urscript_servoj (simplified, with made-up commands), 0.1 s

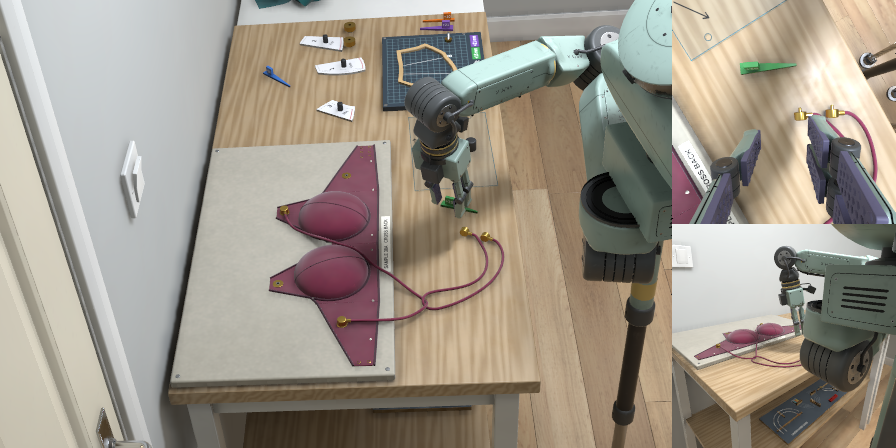R joints 109 111 -63 128 -63 108 156, 446 -237 94, -14 -18 -97, -76 66 -1, 40. Torso joints 575. Base. Camera 798 1261 1366, -7 -76 -65, -98 16 -8
servoj([1.8965, 1.9306, -1.1063, 2.2419, -1.1069, 1.8904, 2.7277])
rq_move(171)
set_torso([0.575])
set_base([0.000, 0.000, 0.0000])

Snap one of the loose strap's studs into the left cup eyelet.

servoj([1.9323, 1.9136, -1.1258, 2.3216, -1.1152, 1.8602, 2.7217])
set_base([0.000, 0.000, 0.0001])
